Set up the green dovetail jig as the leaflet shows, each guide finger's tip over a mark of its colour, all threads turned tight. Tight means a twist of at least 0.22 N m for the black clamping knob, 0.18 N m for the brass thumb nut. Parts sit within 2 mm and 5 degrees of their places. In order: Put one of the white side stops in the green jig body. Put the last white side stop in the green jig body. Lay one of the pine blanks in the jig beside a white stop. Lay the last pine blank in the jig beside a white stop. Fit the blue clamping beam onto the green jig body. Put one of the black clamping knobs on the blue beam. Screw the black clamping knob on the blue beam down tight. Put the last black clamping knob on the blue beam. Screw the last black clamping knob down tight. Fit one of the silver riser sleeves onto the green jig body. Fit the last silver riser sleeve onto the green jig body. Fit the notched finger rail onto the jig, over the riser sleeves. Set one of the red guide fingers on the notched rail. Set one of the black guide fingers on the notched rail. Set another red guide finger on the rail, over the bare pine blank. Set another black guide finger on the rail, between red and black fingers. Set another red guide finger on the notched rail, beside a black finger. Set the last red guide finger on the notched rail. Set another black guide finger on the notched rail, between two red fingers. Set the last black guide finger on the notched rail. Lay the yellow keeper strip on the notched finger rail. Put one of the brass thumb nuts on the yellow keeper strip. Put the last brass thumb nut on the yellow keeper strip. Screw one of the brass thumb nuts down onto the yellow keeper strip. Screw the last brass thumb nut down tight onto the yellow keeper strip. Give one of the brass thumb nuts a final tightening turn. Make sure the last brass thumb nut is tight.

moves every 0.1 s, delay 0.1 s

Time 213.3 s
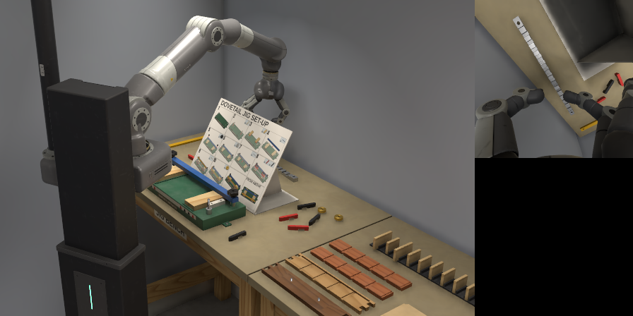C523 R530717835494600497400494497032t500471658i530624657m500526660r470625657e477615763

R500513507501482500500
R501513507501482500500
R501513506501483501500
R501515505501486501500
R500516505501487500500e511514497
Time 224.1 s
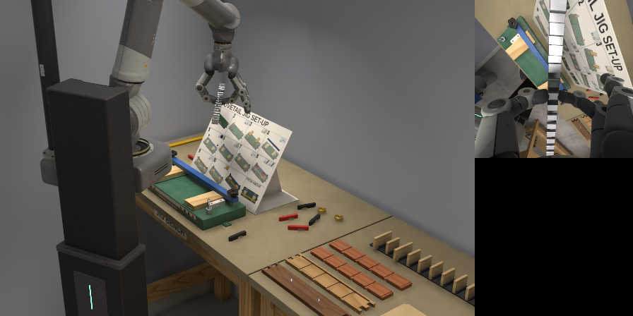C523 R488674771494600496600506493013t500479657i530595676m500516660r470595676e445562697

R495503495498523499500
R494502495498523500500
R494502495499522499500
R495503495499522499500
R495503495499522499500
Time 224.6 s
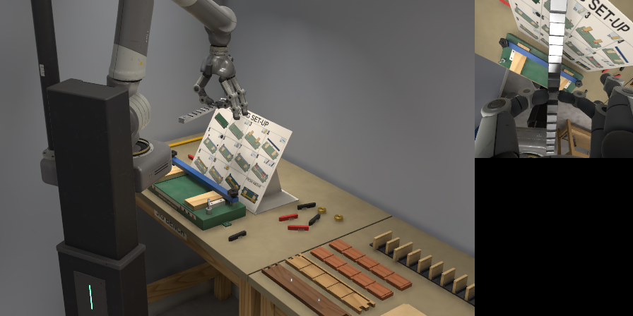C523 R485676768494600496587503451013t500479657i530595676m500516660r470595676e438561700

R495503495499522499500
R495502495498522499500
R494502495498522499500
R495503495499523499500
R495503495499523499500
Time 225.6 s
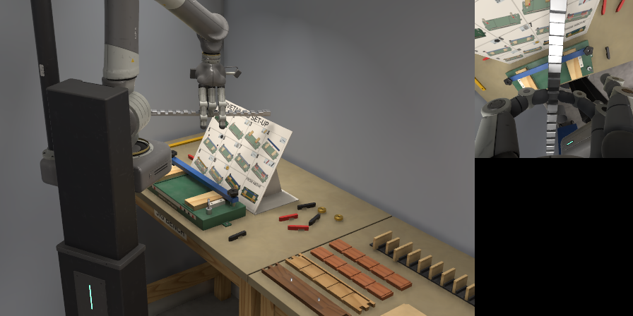C523 R479681762494600496517497401013t500479657i530595676m500516660r470595676e427560702

R502523491499523499500
R503528490499523499500
R504530490499522499500e538504489
R503531490498522499500e540506490
R503528490499521499500
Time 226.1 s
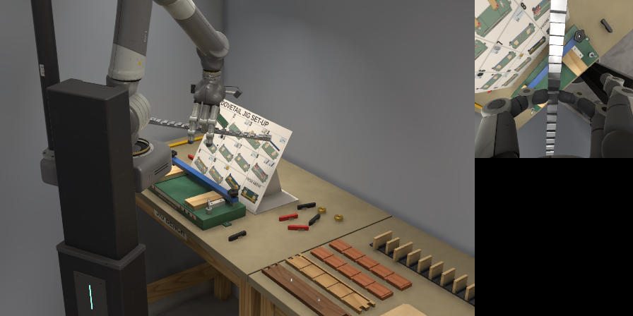C523 R480695757494600496473495404013t500479657i530595676m500516660r470595676e441561699

R502520493499515499500
R501513496499510499500
R501511496499509499500
R501511495499509499500e501501510
R501511496500508499500e494500516
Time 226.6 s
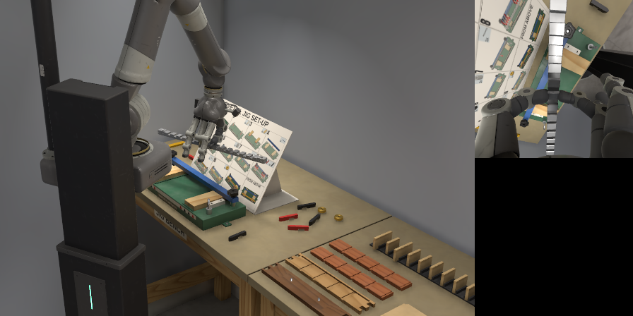C523 R481707753494600496447493415013t500479657i530595676m500516660r470595676e453564698

R500510498500507499500e493500517
R501509497500507500500e494500516
R502508496500506500500e494501516
R502508497499506499500e495501515
R501509497499506499500e497502515
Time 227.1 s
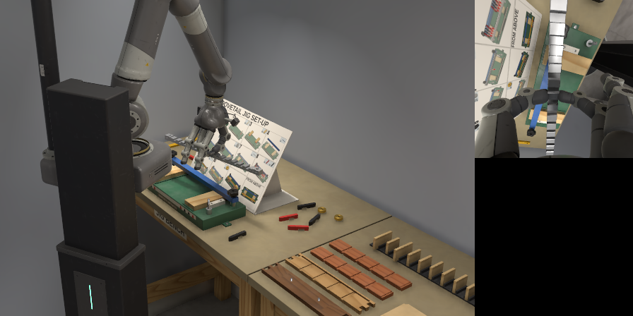C523 R482713751494600496436493424013t500479657i530595676m500516660r470595676e450564707

R501509497500506500500e497502515
R502506497500505499500e496502512
R501502498
hold
hold
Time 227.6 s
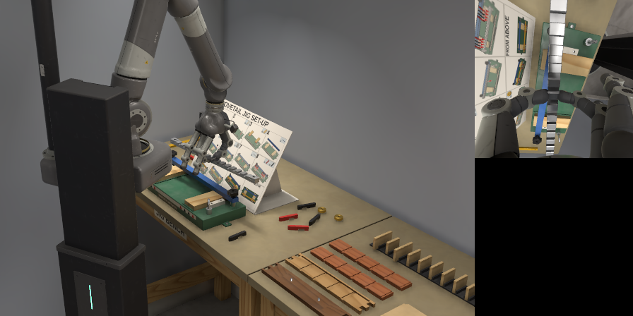C523 R482717750494600496429493430013t500479657i530595676m500516660r470595676e449565713

hold
R502511498500505500500e504504513
R503522495499510500500e508509525
R504523495499510500500e509510525
R505518496500508499500e507509520
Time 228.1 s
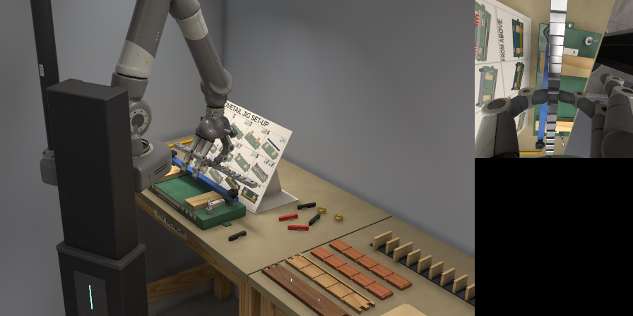C523 R483722749494600496424493436013t500479657i530595676m500516660r470595676e451567719

R503511496500505499500
hold
hold
hold
hold
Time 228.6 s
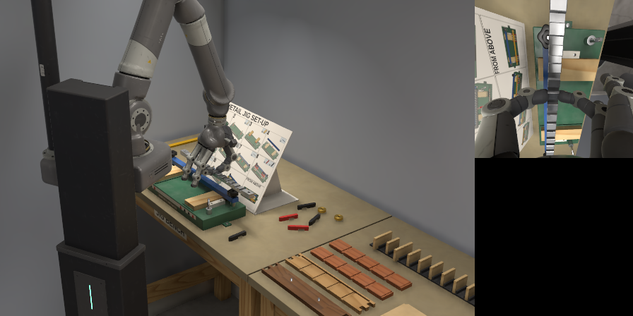C523 R484728747494600496419493442013t500479657i530594676m500516660r470595676e453570725

B500500502
B500500506
B500500513
B500500520
B500500526
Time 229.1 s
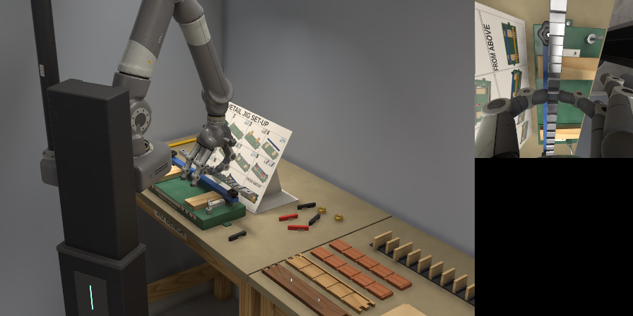C523 R483728749494600496420493441013t500479657i530594676m500516660r470595676e452570725

B500500531
B500500537
B500500542
R499499501 B500500548
B500500553
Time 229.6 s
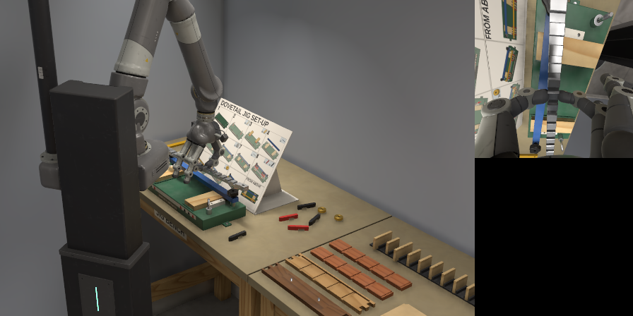C523 R474728757495600495428493431013t500479657i530594676m500516660r470595676e446570730

B500500557
B500500561
B500500566
B500500570
B500500573
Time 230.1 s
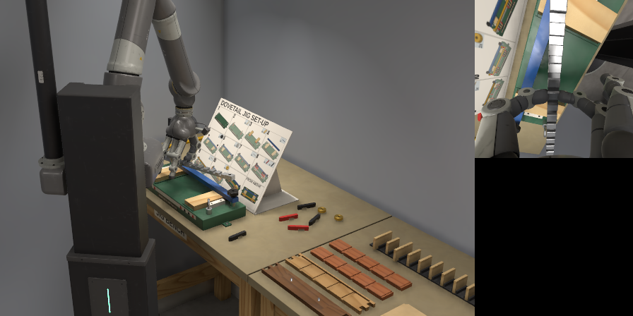C523 R454728767496600494446493416013t500479657i530594676m500516660r470595676e434570735

B500500575
B500500578
B500500580
B500500581
B500500582
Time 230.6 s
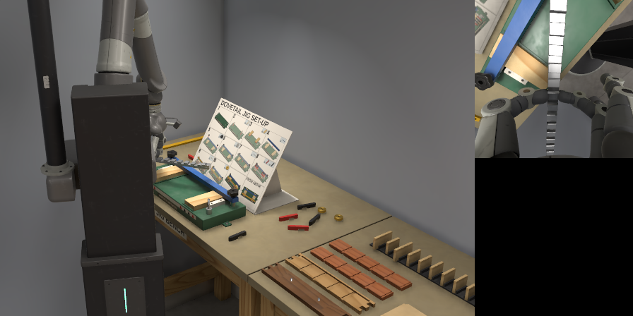C523 R427728774498600493473493404013t500479657i530594676m500516660r470595676e417570737

B500500582
B500500583
B500500582
B500500581
B500500580
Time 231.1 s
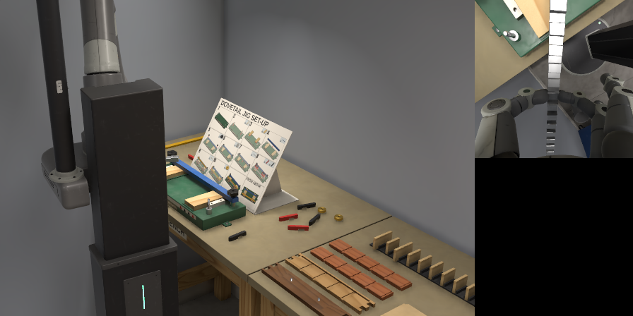C523 R397728773500600493505493400013t500479657i530594676m500516660r470595676e399570734

B500500578
B500500575
B500500573
B500500569
B500500566
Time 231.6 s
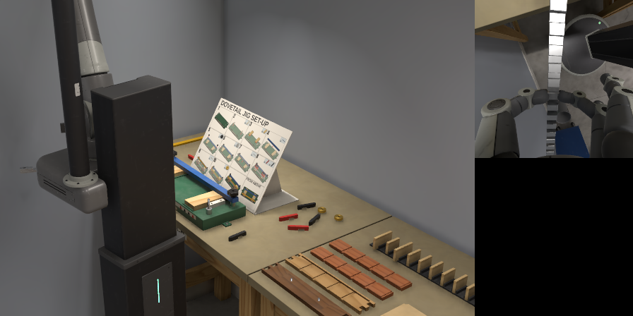C523 R370728762502600493534493406013t500479657i530594676m500516660r470595676e384570726

B500500562
B500500558
B500500552
B500500547
B500500542
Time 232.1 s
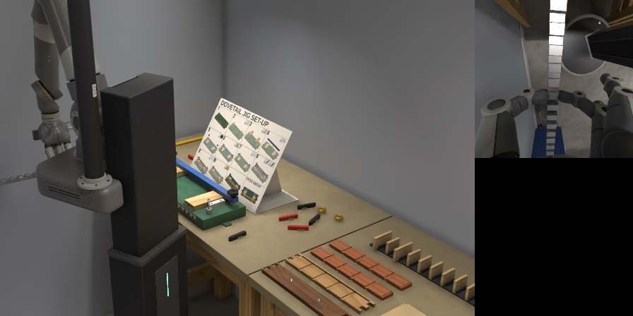C523 R352728749504600494555493417013t500479657i530594676m500516660r470595676e374570717

B500500537
B500500532
B500500526
R501499501 B500500519
B500500512
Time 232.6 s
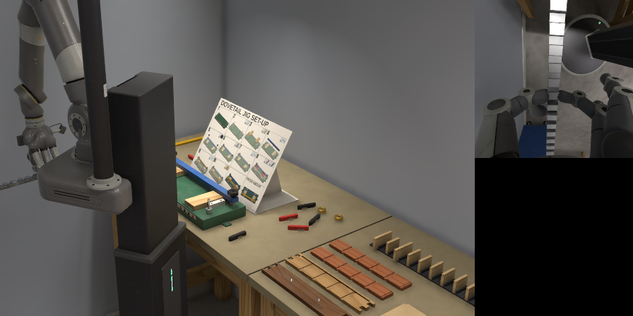C523 R344728739505600495566493425013t500479657i530594676m500516660r470595676e369570711

B500500506
B504500502
B514500500
B528500500
B541500500
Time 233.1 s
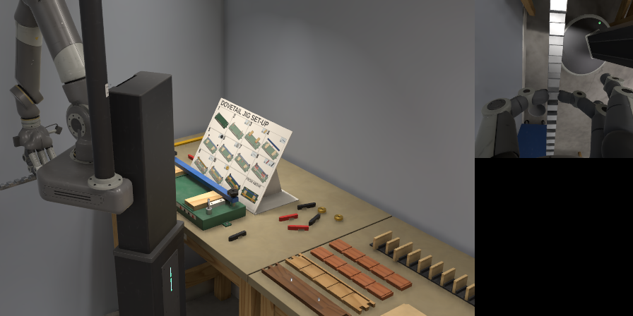C523 R341727738504600495568493427013t500479657i530594676m500516660r470595676e367570710

B551500500
B556500500
B557500501
B554500501
B548500500
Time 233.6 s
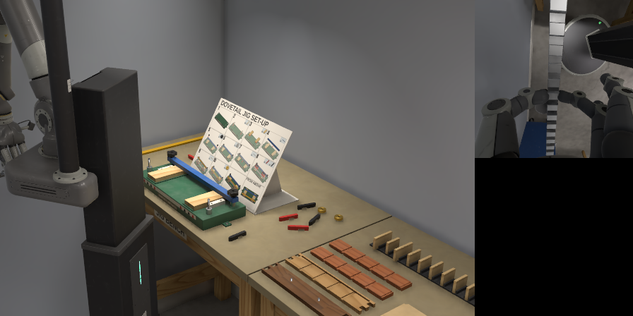C523 R314728747505600495568493427013t500479657i530594676m500516660r470595676e340570719

B537500500
B524500500
hold
B501500497
B499500491
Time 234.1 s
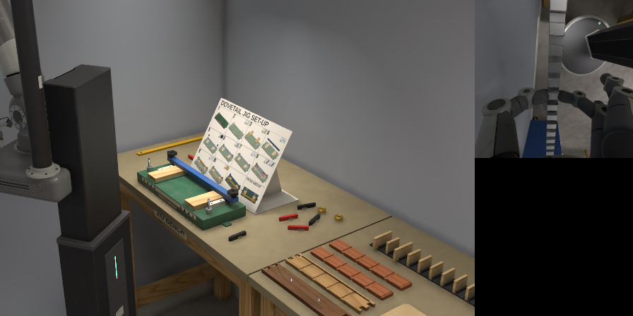C523 R297728753505600495568493427013t500479657i530594676m500516660r470595676e323570725

B500500484
B500500477
B500500471
B500500465
R501499501 B500500459
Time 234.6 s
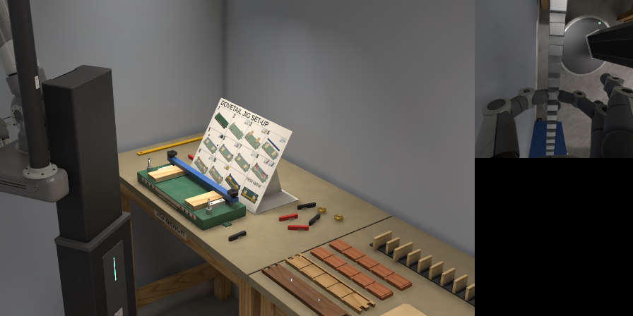C523 R301728758504600495563493422013t500479657i530594676m500516660r470595676e326570728

B500500453
B500500449
B500500444
B500500439
B500500435
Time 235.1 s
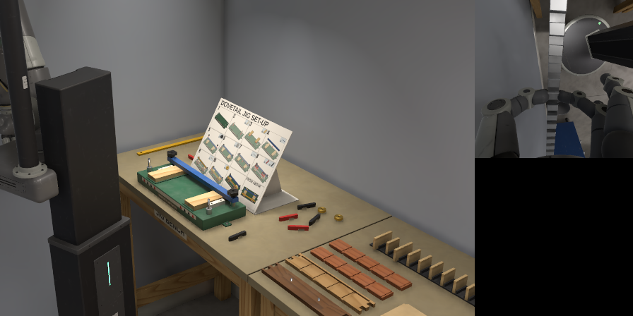C523 R315728770503600494547493412013t500479657i530594676m500516660r470595676e333570736

B500500431
B500500428
B500500425
B500500423
B500500420
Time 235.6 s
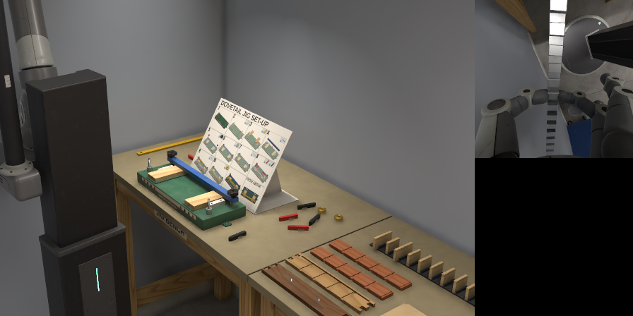C523 R337728783501600493522493403013t500479657i530594676m500516660r470595676e345570746

B500500419
B500500418
B500500418
B500500418
B500500418
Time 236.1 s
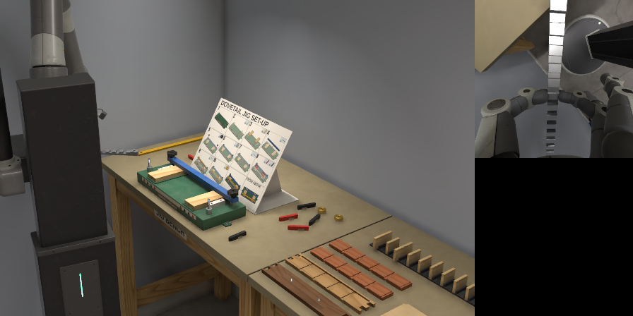C523 R366728790499600493490493401013t500479657i530594676m500516660r470595676e362570752

B500500419
B500500421
B500500423
B500500426
B500500429
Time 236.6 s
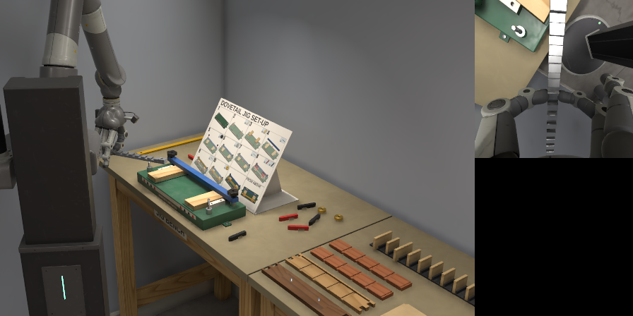C523 R395728787497600494460493409013t500479657i530594676m500516660r470595676e380570752

B500500433
B500500437
B500500442
B500500446
B500500451
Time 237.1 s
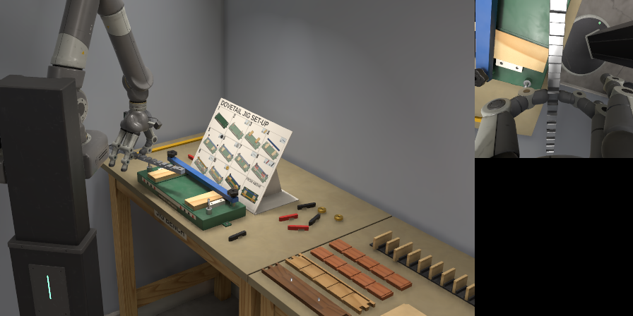C523 R418728779496600495438493422013t500479657i530594676m500516660r470595676e394570748

B500500457
B500500462
B500500468
B500500474
B500500481
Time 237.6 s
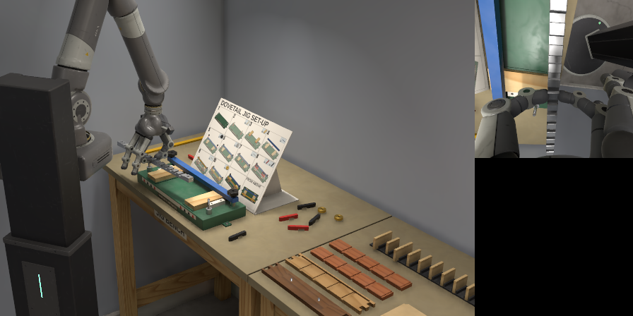C523 R431728770495600495426493433013t500479657i530594676m500516660r470595676e403570744

B500500487
R499499501 B500500494
hold
hold
hold
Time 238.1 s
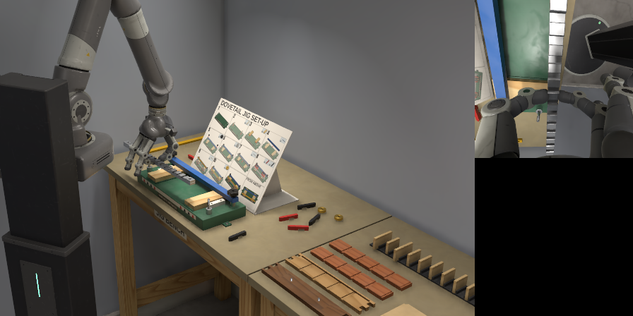C523 R434728768495600496423493436013t500479657i530594676m500516660r470595676e405570743

R502499499
R509497493500501500500
R518496486500502499500e501500498
R526498480501503499500e503501500
R530501478501503499500e510504500
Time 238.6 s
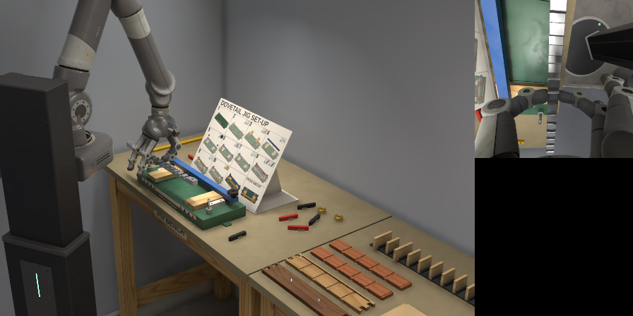C523 R438727765495600496423494437013t500479657i530594676m500516660r470595676e405570742

R527504479500502499500e515505499
R522506483500502499500e515505499
R514507489
R507508494
R503508498
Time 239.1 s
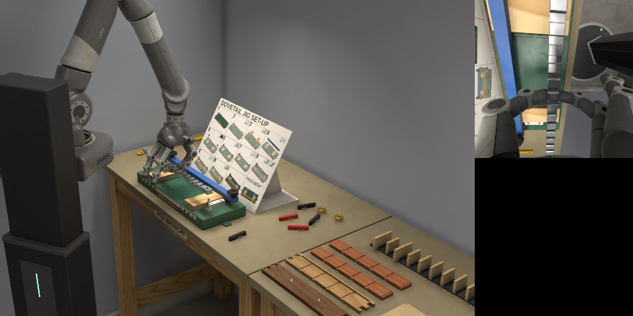C523 R451730755496600497420495440013t500479657i530594676m500516660r470595676e412572742

R500507500
R500504500500501500500
hold
R500499499
hold
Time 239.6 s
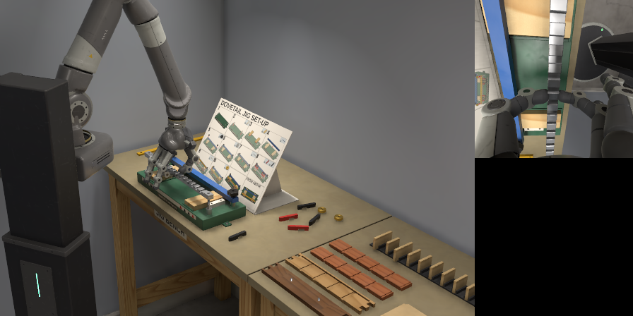C523 R452733755496600497420495441013t500479657i530594676m500516660r470595676e415574744

hold
R500500500
R500501500
R500502500
R500503500
R500503500
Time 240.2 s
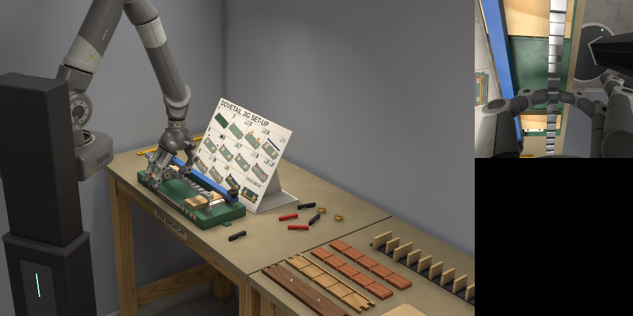C523 R452734754496600497420495441013t500479657i530594676m500516660r470595676e416575744

R500502501
hold
R500501500
hold
hold
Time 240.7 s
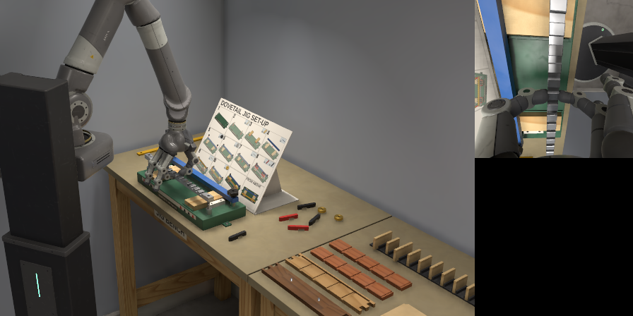C523 R452735755496600497420495441013t500479657i530594676m500516660r470595676e417575745

R500504500
R500509500
R500510500
R500508500
R499504500
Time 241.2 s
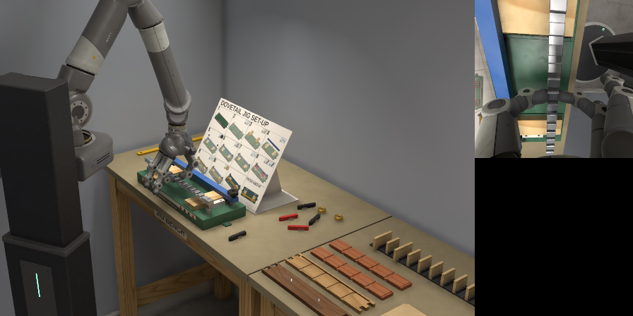C523 R452739755496600497420495441013t500479657i530594676m500516660r470595676e420578746

hold
R500499500
hold
R500500500
R500503500
R500506500
R500506499
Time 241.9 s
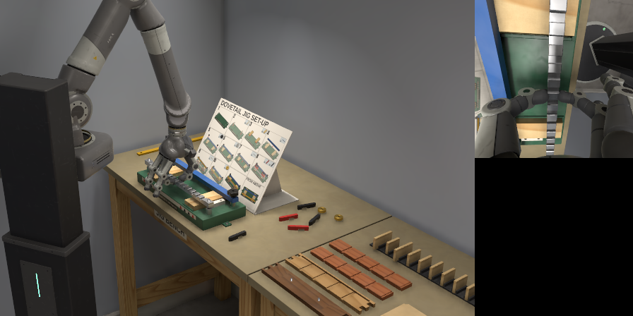C523 R452741755496600497420495441013t500479657i530594676m500516660r470595676e422579747

R500505499
hold
R500500500
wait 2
R500501500t500507496m500487494
Rt500500499m500499500
Rt500498500m500501500
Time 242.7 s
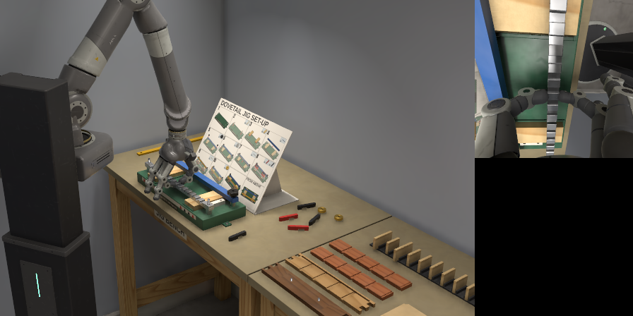C523 R452743755496600497420495441015t500479657i530594676m500517660r470595676e424580748

Rt500498500m500502500
Rt500497500m500503500
Rt500494500i500509496m500507500r500509496
Rt500494501i500519490m500507500r500517491
Rt500497501i500519489m500504500r500517490
Rt500500501i500515490r500516489
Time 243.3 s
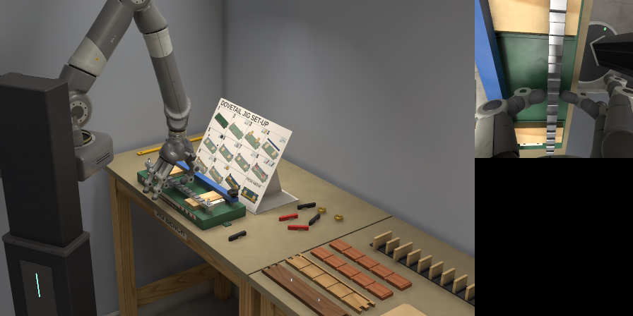C523 R452743755496600497420495441027t500473657i530604672m500524660r470603672e424581748

Ri500511491r500514490
R500497500i500509492r500511492
R500491500i500506494
R500485499r500502498
R499481499i500502498
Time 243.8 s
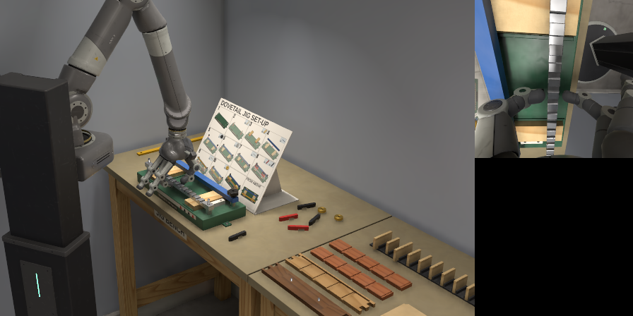C523 R452741755496600497420495441029t500473658i530622659m500525660r470623658e422579747

R500481501r500501499
R500483500i500501500
R500488500
hold
hold
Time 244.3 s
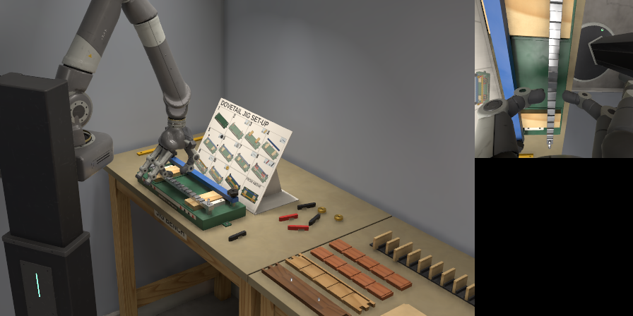C523 R452732754496600497420495441029t500473658i530626656m500525660r470624657e414574744

hold
Rt500497502i500498501m500503502r500499501
Rt500485513i500491508m500516513r500491508
Rt500462521i500481514m500540520r500479515
Rt500447516i500472517m500550515r500476516
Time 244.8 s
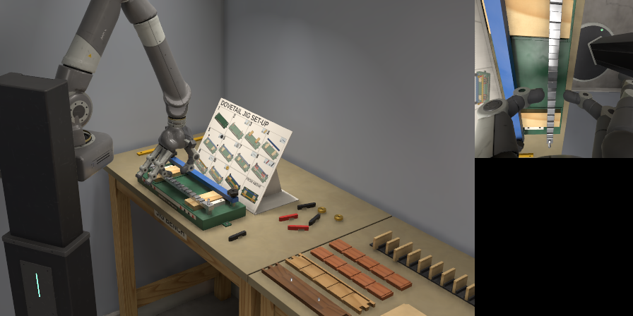C523 R452732755496600497420495441038t500469662i530622660m500530665r470622659e414574744

Rt500454506i500475514m500542505r500475513
Ri500486506
Rt500484496i500495501m500514497
hold
Ri500499500
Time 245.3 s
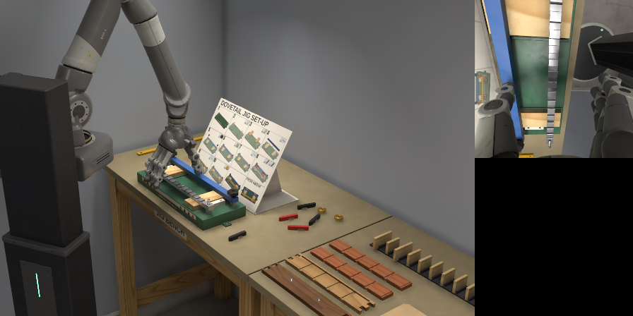C523 R452732755496600497420495441151t500412677i530591678m500586679r470591677e414574744

R503496497t500506499i500492500m500492499r500491500
R508489492t500511500i500487500m500488500r500487500
R513486486500501500500t500511500i500488500m500489500r500488500
R517490481500502500500t500509500i500489500m500489500r500488500
R520494480t500507500i500489500m500489500r500488500
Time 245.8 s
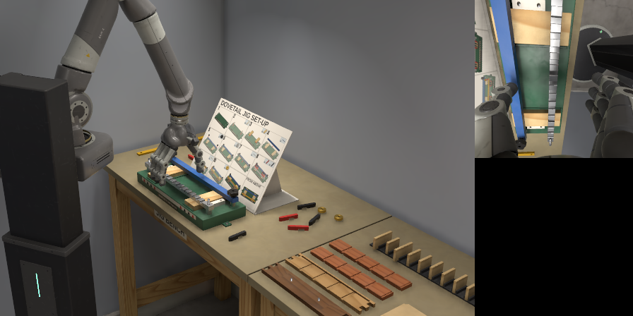C523 R455728751496600497419495441137t500418676i530578678m500578678r470578678e413572741

R521496479500501499500t500507499i500489500m500489500r500488500
R520496478500502499500t500506499i500489500m500489500r500488500
R520496479t500507499i500488500m500489500r500488500
R521496479500502500500t500508500i500488500m500488500r500488500
R521496480500502500500t500509500i500488500m500488500r500489500
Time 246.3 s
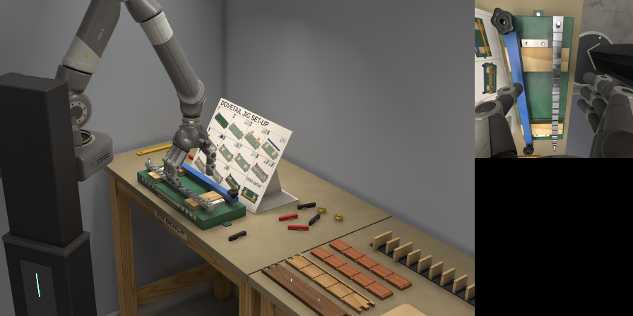C523 R467725740497600498417496444109t500429676i530561678m500561678r470560678e417572736

R522497481500502499500t500510500i500495500m500495500r500495500
R523497482500502499500t500511500i500495500m500495500r500496500e512504492
R524498483500502499500t500511500e513505492
R525498485500502499500t500505500i500499500m500500499r500499500e513506495
R526499487500502500500t500505500i500496500m500496500r500495500e514508497
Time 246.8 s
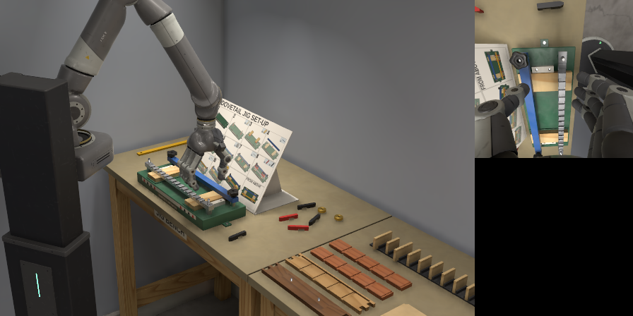C523 R479724729497600498415497447085t500442676i530550678m500550678r470550678e424574732

R527499489500502500500i500499500m500499500r500499500e515509498
R528499490500502499500t500505500
R528500490500502499500t500509500i500496500m500496500r500497500
R528501491500503499500t500502500i500501500m500501500r500501500
R529501492i500501500m500501500
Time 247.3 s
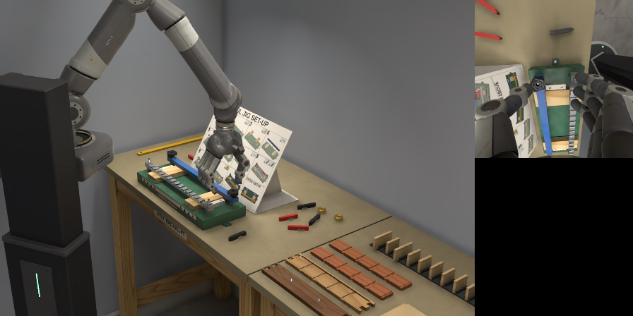C523 R495723723498600499413497451075t500449676i530547678m500548678r470547678e432579731

R528502494500502499500
R528504495t500499500
R528506497500502499500
R528508499500502499500
R528510501501502499500e518517498
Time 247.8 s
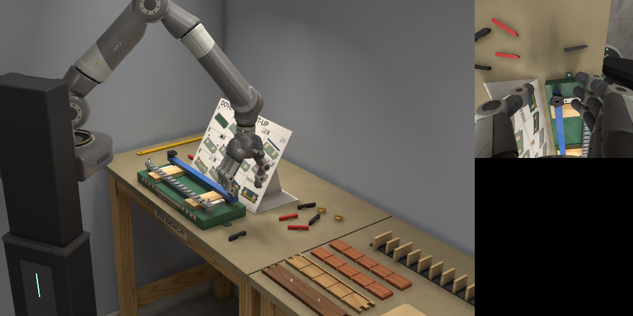C523 R511725720498600499411498454075t500450676i530548678m500548678r470548678e442587731

R527512503501502499500e518518498
R526512504500502499500e517519501
R526512505
R526513505500501499500
R526513505501502499500
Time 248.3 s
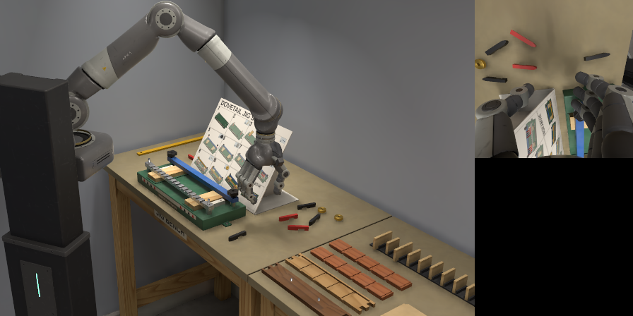C523 R526732722499600499410498457076t500450676i530548678m500548678r470548678e452598732

R526513505
R525513505500502499500
R524515504
R523517504500501499500
R518518503
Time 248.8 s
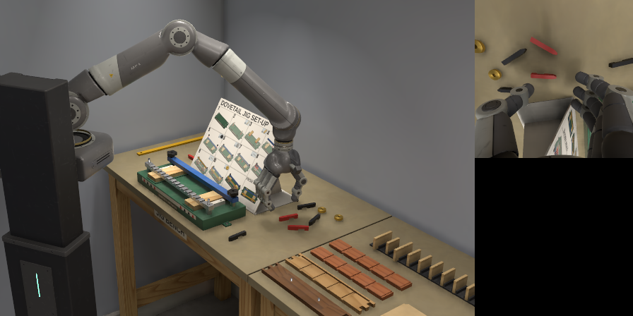C523 R540739725499600499408499460076t500450676i530548678m500548678r470548678e461612733

R509517502
R503512501
R501505500
R500501500500501499500
hold
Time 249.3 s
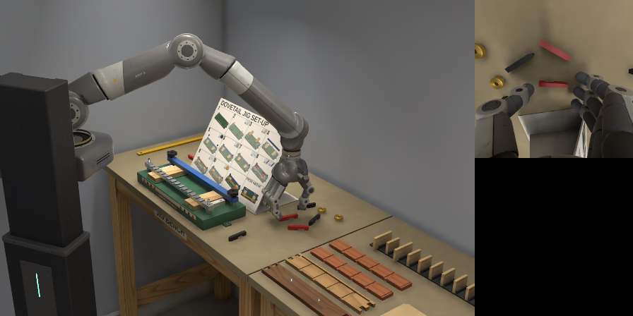C523 R546747725499600499408499461076t500450676i530548678m500548678r470548678e465621733

hold
R500505500
R500512500
R499513500
R500509500
